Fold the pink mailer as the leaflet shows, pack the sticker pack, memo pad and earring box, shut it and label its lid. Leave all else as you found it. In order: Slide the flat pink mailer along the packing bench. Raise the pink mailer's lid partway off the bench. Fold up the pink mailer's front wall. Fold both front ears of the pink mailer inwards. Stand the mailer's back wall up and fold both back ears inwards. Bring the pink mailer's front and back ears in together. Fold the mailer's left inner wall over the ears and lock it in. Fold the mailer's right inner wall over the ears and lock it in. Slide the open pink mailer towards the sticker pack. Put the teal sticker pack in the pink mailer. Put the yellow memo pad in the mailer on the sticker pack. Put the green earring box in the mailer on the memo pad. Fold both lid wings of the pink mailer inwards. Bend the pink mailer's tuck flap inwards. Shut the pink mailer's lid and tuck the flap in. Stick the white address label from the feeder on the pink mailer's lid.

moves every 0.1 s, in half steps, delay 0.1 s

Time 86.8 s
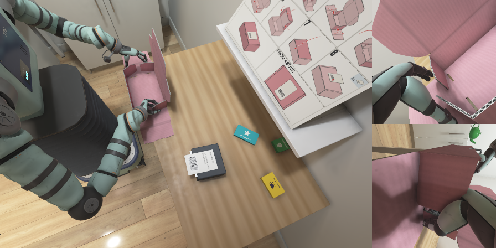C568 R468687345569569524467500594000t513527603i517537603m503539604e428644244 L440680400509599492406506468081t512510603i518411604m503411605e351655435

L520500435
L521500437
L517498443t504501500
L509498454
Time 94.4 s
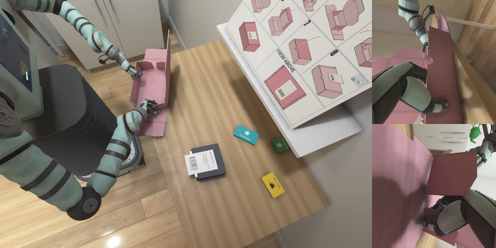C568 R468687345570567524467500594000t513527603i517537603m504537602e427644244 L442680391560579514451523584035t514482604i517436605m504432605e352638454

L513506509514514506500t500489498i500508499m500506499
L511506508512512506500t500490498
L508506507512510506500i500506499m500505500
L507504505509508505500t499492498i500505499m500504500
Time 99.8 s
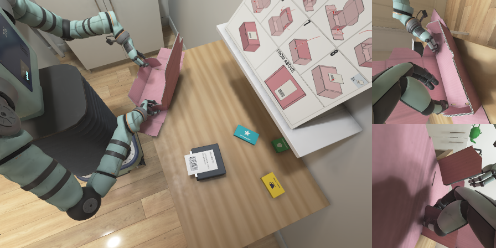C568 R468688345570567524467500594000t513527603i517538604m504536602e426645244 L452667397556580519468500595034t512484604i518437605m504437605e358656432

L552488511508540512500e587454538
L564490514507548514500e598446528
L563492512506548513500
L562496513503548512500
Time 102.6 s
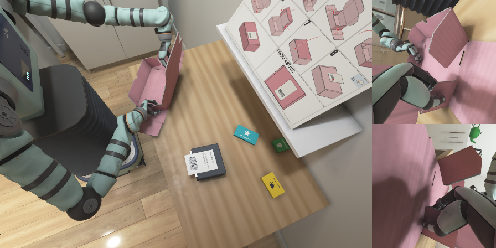C568 R468688345570567524467500594000t513525603i517538604m503537602e426645244 L481680402542589485542496591007t513472604i518451605m504453605e403631427

Rt500498500i500503500m500503500 Lt500496500i500505500m500504500
Rt500496500i500508501m500507501 Lt500496500i500505500
Ri500514501m500512502 Lt500496499i500503499m500502499
Rt500497501i500515502m500512503 Lt502486495i499508496m500505497
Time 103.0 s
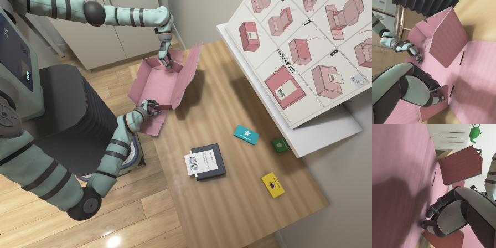C568 R469688345570567525467500594008t513523603i517543604m503542602e426645244 L481680402542589485542496591000t513469605i518455606m504457606e403631427

Rt500498501i501508501m500509502 Lt503477489i499513492m500508495
Rt500498501 Lt503475487i499515492m501508495
Rt500503501 Lt503475487i498516492m501509495
R498496501499502503500t501506500i500499500 Lt502476488
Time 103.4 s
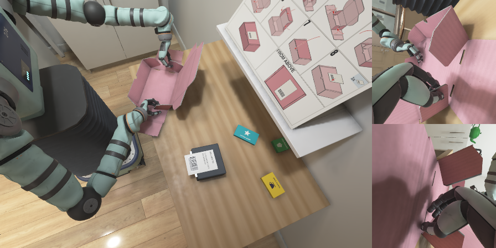C568 R468688345570567525467500594020t512520604i518554605m503553605e426645244 L481680402542589485542496591000t513467604i518456604m503458605e403631427

R497486499494508516500t501508499i500498500m500499500
R495474498491514531500t501507499
R494472496488518539500t500499500i500501500m500501500
R495470498486518540500t500498501
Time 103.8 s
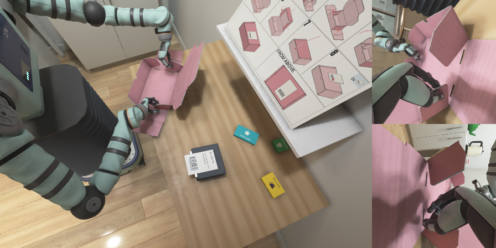C568 R468685344560579516474500597012t513528604i518552605m503552605e429643245 L481680402542589485542496591000t513467604i519457605m502459604e403631427

R496470497488518539500
R496472497489516536500t500502500i500498500m500498500
R497482499493510523500t500506500i500497501m500496501
R497492499i500496501
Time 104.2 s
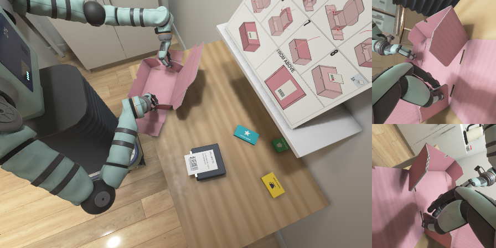C568 R466680343537593502486503599014t513526605i518553605m503553605e438638248 L481680402542589485542496591000t513467604i519457605m502458604e403631427

Rt500505500i500495500m500495500
Rt500505500i500493500m500494500
R498498501t500505500i500493500m500494500
Rt500505500i500494500m500495500
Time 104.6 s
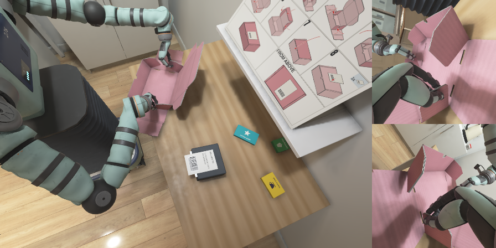C568 R466680343535594502487503599002t513532605i518547606m503547606e439637249 L481680402542589485542496591000t513467604i519457605m502459604e403631427

Rt500506498i500495498m500499499
Rt501516493i499489495m501497497 Lm503510495
Rt503525487i498484492m501494496
Rt503526486i498482491m501493496 L496496500500498500500
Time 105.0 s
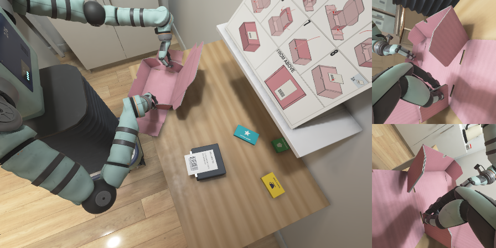C568 R466680343535594502487503599000t513534605i518545606m504544605e439637249 L481680402542589485542496591000t513467604i519457605m502459605e403631427

R498496501500498500500t503526486i497481490m500492496 L487496502500492500500
R498494501500496500500t502526487 L477496502500486500500
R501494502500492500500 L463496502498478501500
R501494502502490499500i497482491 L453496500497470499500
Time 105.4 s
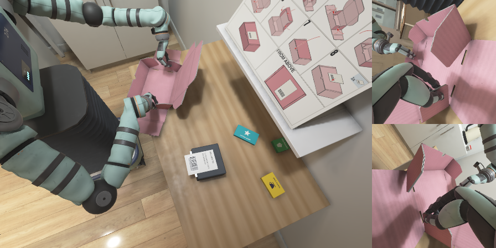C568 R466679343535594503485503599000t514534604i519544605m503544604e440636249 L478679402543590488534496594000t513467604i519457605m502459605e399634429

R501496502502490499500 L448496498497466499500
R501498502502488499500 L445496497498464501500
R501498502502488499500 L446498493497464499500
R503496501500490500500 L448498489496464500500t501475488i497516492m503511494
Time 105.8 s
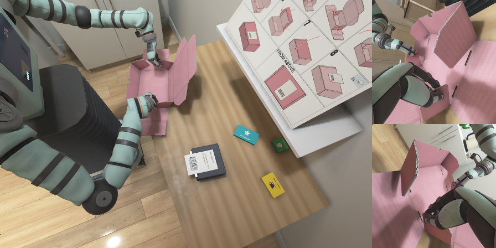C568 R467679344535593507476501597000t513534604i519544605m503544605e441634248 L467679402545589499508497600000t513467604i519457605m501459605e383643437

R503496501500490500500 L451496486496464500500e435534498
R501498502502488499500 L453498485497464499500
R501498502503488501500 L456500483498466501500
R503498501501490502500 L461498483498470501500
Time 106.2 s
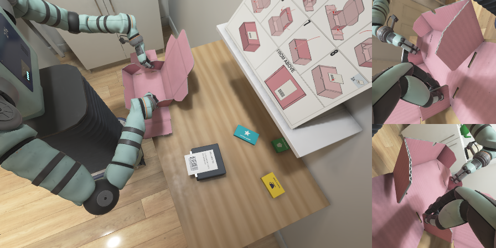C568 R468679345534593511468501595000t513534604i519544605m503545605e443633248 L456679399544589510480499598000t513467604i518457605m503458606e367650437

R503500501500494500500 L468500484497476499500
R501500502502496499500 L477502489499482498500
R498500501t505527486 L487500495500490500500
R497498499500498500500
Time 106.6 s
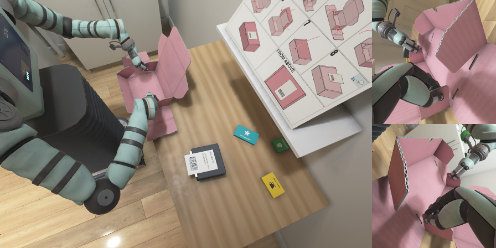C568 R468680345533593514463500593000t512534604i519543605m503545605e444632249 L450679397542589516464500593000t512468604i518458605m503458606e359654435

hold
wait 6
Lt501487495i499507497m501506497
Lt499500500i500501500m500501500
Lt500501500i500499500m500499500
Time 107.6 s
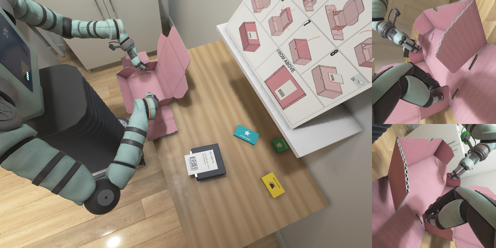C568 R468680345533593514463500593000t513534604i519543605m503545605e444631249 L450679397542589516463500593000t512468604i518457605m503458606e358654434

Lt500501500i500498500m500498500
Lt500501499i500498499m500498499
L499498498t500502500i500497500m500497500
Lt500506500i500493501m500491500
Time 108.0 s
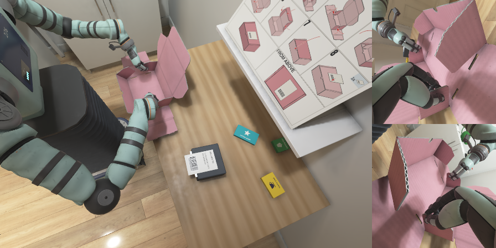C568 R468680345533593514463500593000t513534604i519543605m503545605e444631249 L450680397542589516463500593002t512470604i518455604m503456605e358654434

Li500493501
Lt501503500
Lt501500500
hold
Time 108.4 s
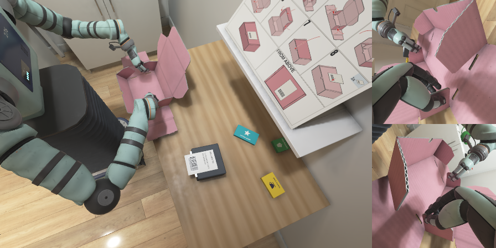C568 R468680345533593514463500593000t513534604i519543605m503545605e444631249 L450680397542589516463500593015t513475604i518448605m503447606e358654434

Rt506527486
L502494504497500508500t500499500
L508490507490500525500
L513488509486498536500
R498498501 L516486510486498540500
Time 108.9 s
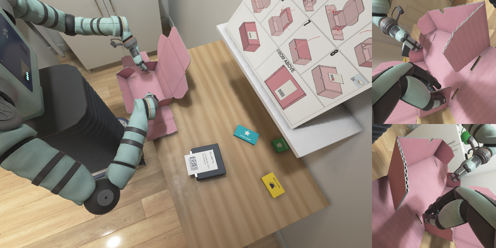C568 R468680345533593514463500593000t513534604i519543605m503545605e444631249 L451679398530595512463500593014t513474604i518448605m503447606e363652436

L514486511484500541500
L514486511483500539500e561466506
L511486508487498528500t500495500i499505500m501506499
L504492503495500513500
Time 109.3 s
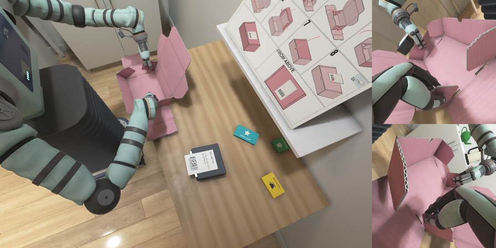C568 R468680345533593514463500593000t513534604i519544605m503545605e444631249 L454677400501600500462500593014t513474604i518448605m503447606e376644440

Li500506500m500506500
Lt500495500i500506500m500505500
Li500506500m500505500
Lt500495500m500505500
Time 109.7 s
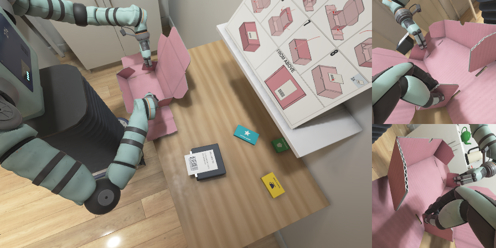C568 R468680345533593514463500593000t513534604i519544605m503545605e444631249 L454676400497600499463500593002t513469605i518455606m503454606e379642440

Lt500495498i500505498m500502499
Lt502484493i499510495m500504497
Lt503475488i498515492m501507495
Lt503474487i498516492m501508495
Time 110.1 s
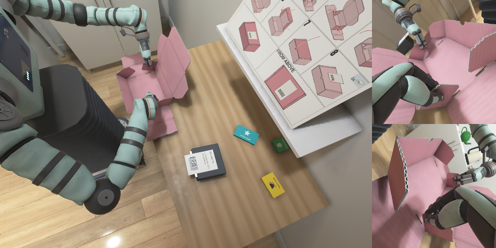C568 R468680345533593514463500593000t513534604i519544605m503545605e444631249 L454676400498600499463500593000t513467604i518457605m503456605e379642440

Li498517492m500509496
hold
hold
Lm502509495
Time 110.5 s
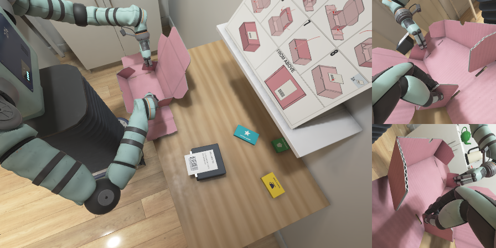C568 R468680345533593514463500593000t513534604i519544605m503545605e444631249 L454676400498600499463500593000t512467604i517457605m502456605e379642440

hold
Rt503515494i498491496m500496498
Rt500501500i500499500m500499500
Rt500499500i500501500m500501500
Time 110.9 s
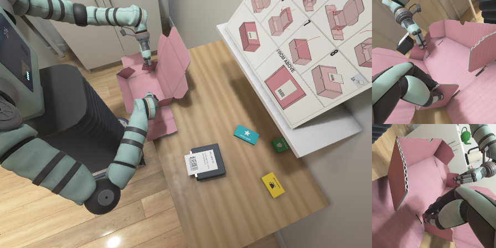C568 R468680345533593514463500593000t513534604i519544605m503545605e444631249 L454676400498600499463500593000t512467604i517457605m506456605e379642440

Rt500498500i500501500m500502500
Rt500499499i500502499m500502499
Rt500498500i500503500m500503500
Rt500492499i500510499m500508500
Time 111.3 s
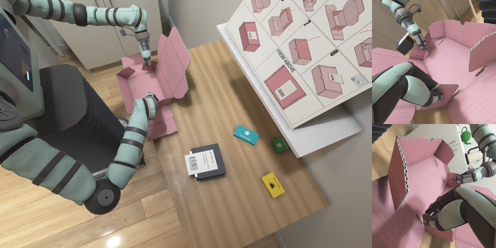C568 R468680345533593514463500593003t513531605i519546605m503547605e444631249 L454676400498600499463500593000t512467604i517457605m506456605e379642440

Rt500487500i500514500m500513500
Ri499512500m500511500
Lt504475487
hold
